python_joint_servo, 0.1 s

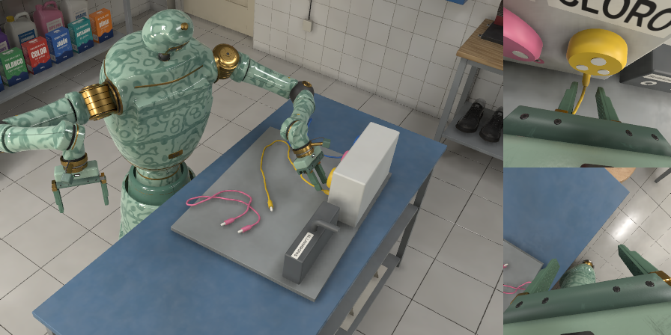R joints 143 89 -107 123 -131 125 -171, 418 -429 986, 19 -6 -98, -34 -94 -1, 110. L joints 72 50 -60 108 70 -105 105, 619 301 846, 56 21 -80, 37 -93 2, 34. Torso joints 206. Base. Camera 1523 -708 2057, -59 47 -65, 59 81 4
right.servo_j([2.494, 1.558, -1.860, 2.149, -2.283, 2.189, -2.982])
right.gripper.move(0.110)
left.servo_j([1.250, 0.872, -1.049, 1.892, 1.224, -1.838, 1.826])
left.gripper.move(0.034)
torso.move(0.206)
base.move(0.000, 0.000, 0.000)

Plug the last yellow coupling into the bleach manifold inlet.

right.servo_j([2.493, 1.557, -1.861, 2.149, -2.283, 2.188, -2.982])
left.servo_j([1.273, 0.893, -1.040, 2.013, 1.348, -1.897, 1.807])
